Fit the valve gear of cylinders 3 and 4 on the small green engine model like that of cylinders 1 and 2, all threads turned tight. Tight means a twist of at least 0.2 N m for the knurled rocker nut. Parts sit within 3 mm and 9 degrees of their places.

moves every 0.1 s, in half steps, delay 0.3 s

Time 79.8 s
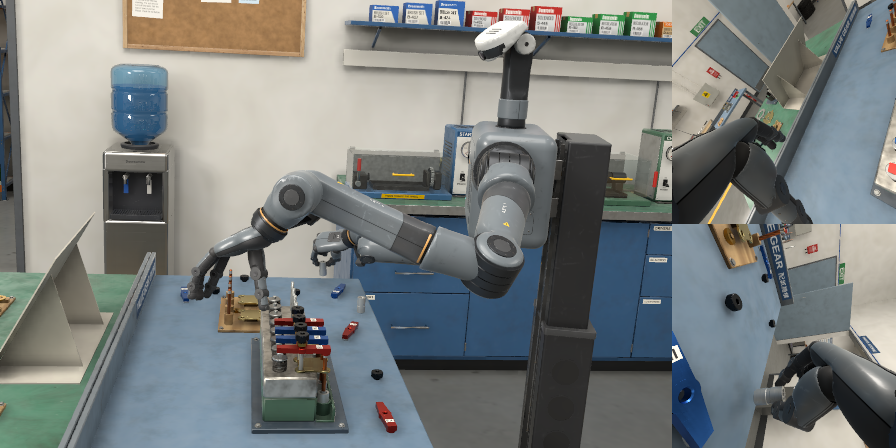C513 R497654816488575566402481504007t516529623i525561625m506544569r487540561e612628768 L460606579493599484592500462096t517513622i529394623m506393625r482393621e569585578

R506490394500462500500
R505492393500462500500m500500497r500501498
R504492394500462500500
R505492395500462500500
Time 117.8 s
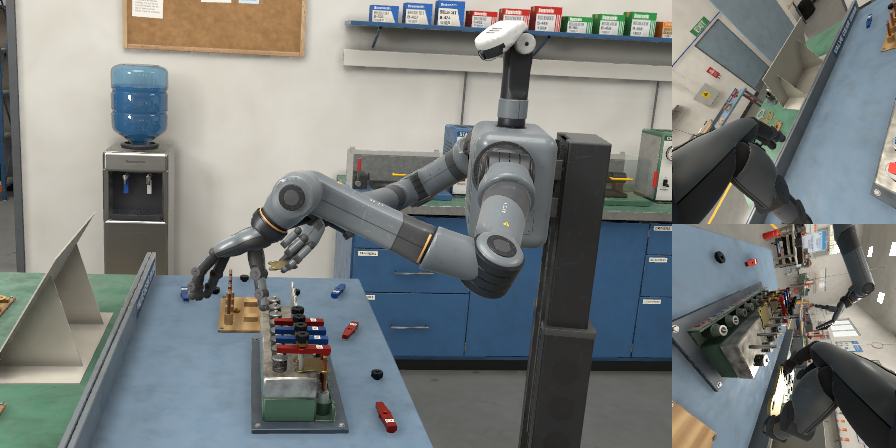C513 R476624703431571490504489401038t517508624i527582625m506545564r486543557e560596803 L460606579493599484592500462096t517513622i529394623m506393625r482393621e569585578

R535482430
R521528459
R511558483500500500500
R504558496
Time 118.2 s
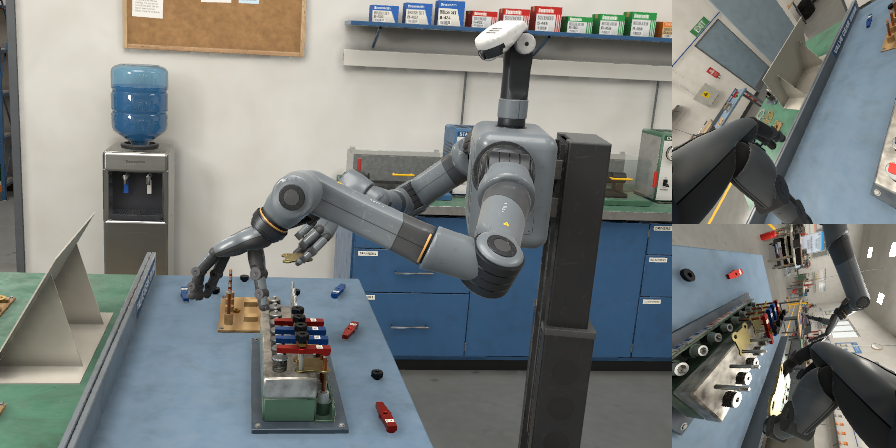C513 R485614684430571490503489401038t517508624i527582625m506545564r486543557e554602791 L460606579493599484592500462096t517513622i529394623m506393625r482393621e569585578

R502542501
R502524501
R500512500
R500504500
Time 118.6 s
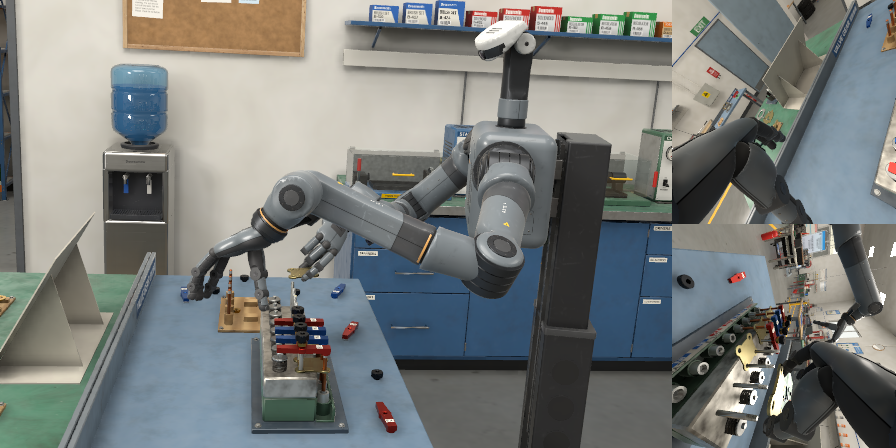C513 R487622678430571490503489401038t517508624i527582625m506545564r486543557e556607786 L460606579493599484592500462096t517513622i529394623m506393625r482393621e569585578

hold
R502500501
hold
R500500500
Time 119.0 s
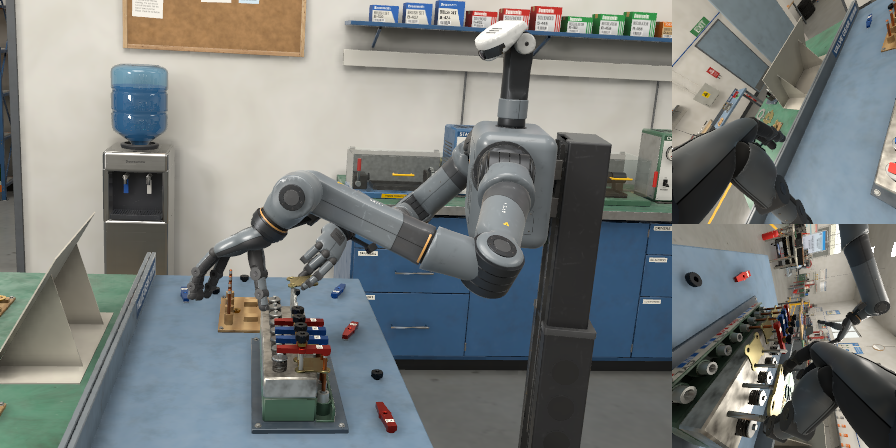C513 R487626678430571490503489401038t517508624i527582625m506545564r486543557e557608785 L460606579493599484592500462096t517513622i529394623m506393625r482393621e569585578

hold
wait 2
R504500502501502507500t501513499i499487498r500500501
R505502503500502513500t501520498i498481497
R506504501498502513500t501521498
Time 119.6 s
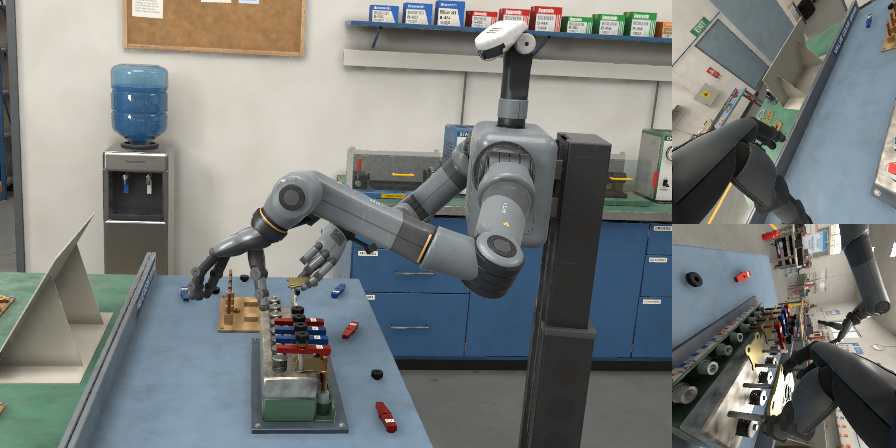C513 R487626678430571490503489401038t517508624i527582625m506545564r486543557e557608785 L460606579493599484592500462096t517513622i529394623m506393625r482393621e569585578

R506502501500502509500t502522498i499480497r500500499
R504500502500500504500
R500500500499500502500
hold
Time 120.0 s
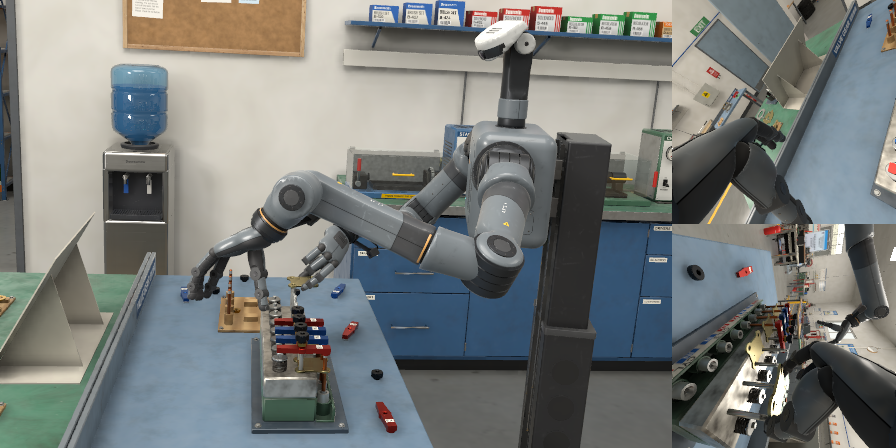C513 R488627679425566490503489401037t516509624i527581625m506545564r486543557e561611785 L460606579493599484592500462096t517513622i529394623m506393625r482393621e569585578

hold
hold
R502500501498502499500
R501504503
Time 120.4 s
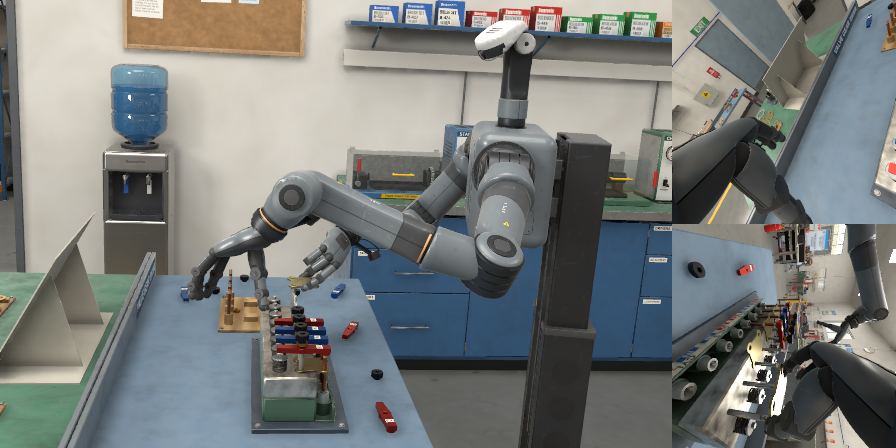C513 R488627678424564491503489401037t516509624i527581625m506545564r486543556e562612785 L460606579493599484592500462096t517513622i529394623m506393625r482393621e569585578

R501508503498502499500
R502508501
R502508501
R502508501
Rt504521498
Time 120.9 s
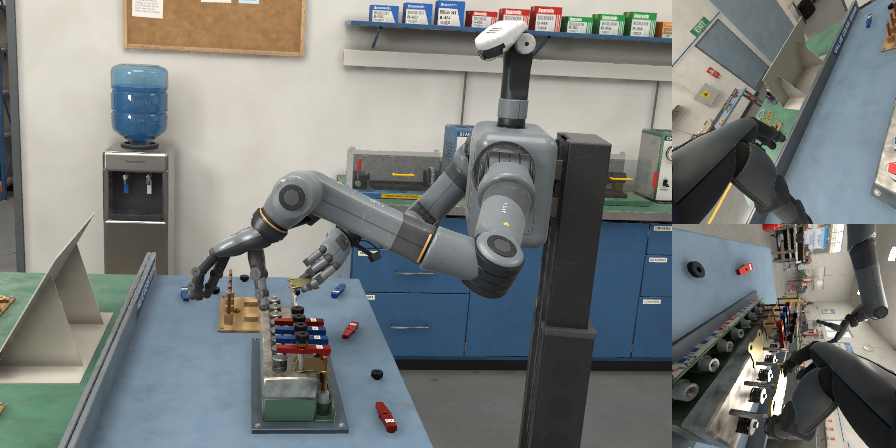C513 R488628679424565491501488401037t516509624i527581625m506545564r486543556e563613785 L460606579493599484592500462096t517513622i529394623m506393625r482393621e569585578

hold
hold
R500508500
R500520500
